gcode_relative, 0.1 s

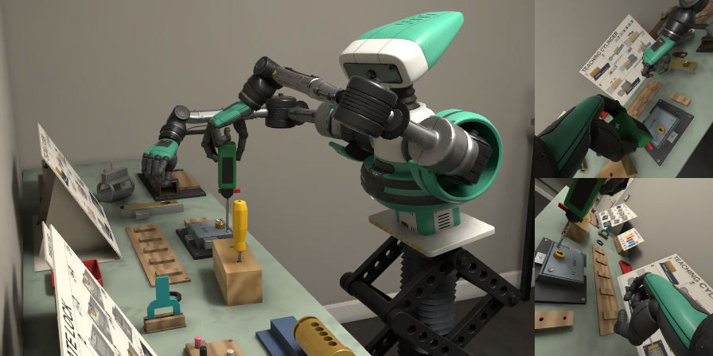R 586 -315 108, 22 20 -95, 51 81 29, 8, tips 17 31 106, 18 63 107, 7 43 74, -10 41 66, -21 39 59. L 472 -114 228, 2 0 -100, -92 38 -2, 36, tips 20 -19 124, 24 -71 125, 6 -69 125, -10 -43 56, -22 -42 51. Base. Camera 922 1314 577, -35 -90 -26, -93 37 -1

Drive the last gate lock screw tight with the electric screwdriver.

T1 G91 G1 X0.0 Y0.0 Z0.0 A0.0 B0.0 C0.0 S7.8
T2 G91 G1 X0.0 Y0.0 Z0.0 A0.0 B0.0 C0.0 S20.3
T2 M100 (thumb) 1.7 0.0 -0.1
